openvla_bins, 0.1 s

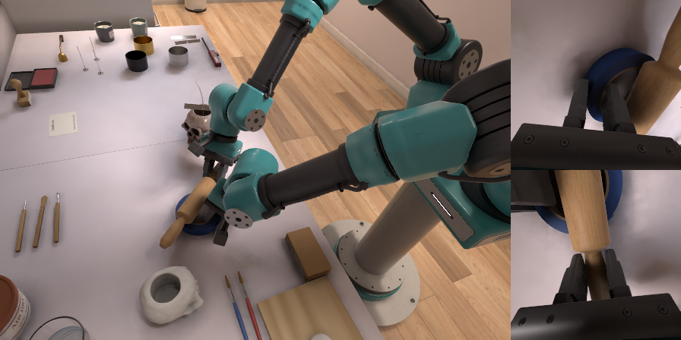R -106 12 761, -25 88 40, -92 -35 19, 25. L -92 112 698, -48 54 69, -80 -59 -9, 22. Camera 631, 10 -66 -74

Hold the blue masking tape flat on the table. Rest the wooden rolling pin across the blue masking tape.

128 127 127 128 128 128 0 128 128 128 128 128 128 47
